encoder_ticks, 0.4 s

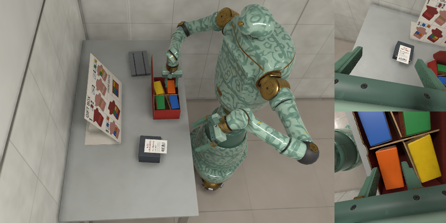R joints 38 42 -51 122 97 -118 -154, 365 -169 952, 3 16 -99, 96 -26 -1, 46. L joints 31 87 -11 135 91 -73 -123, 444 326 1219, 74 -19 -65, -25 -97 0, 109. Torso joints 412. Base. Camera 832 878 2352, -23 -52 -83, -94 33 5
2480,2531,1473,3434,3155,700,298,46,2402,3034,1918,3590,3088,1220,650,109,412,0,0,2048

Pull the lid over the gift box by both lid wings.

2612,2559,1443,3481,3312,639,413,30,2402,3034,1918,3590,3088,1220,650,109,412,0,0,2048
